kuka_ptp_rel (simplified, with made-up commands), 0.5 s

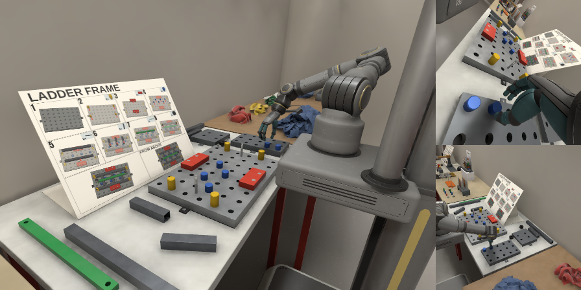R joints 110 69 69 113 -35 54 -87, 325 -198 47, 0 0 -100, 50 87 0, 35, tips 13 15 105, 20 63 105, 5 64 106. Torso joints 591. Base. Camera 35 748 388, 46 -81 -37, -86 -51 3

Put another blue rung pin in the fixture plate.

PTP_REL {A1 -0.68, A2 1.06, A3 -1.59, A4 -0.43, A5 -0.90, A6 -1.09, A7 -0.45}
GRIP(35.6)
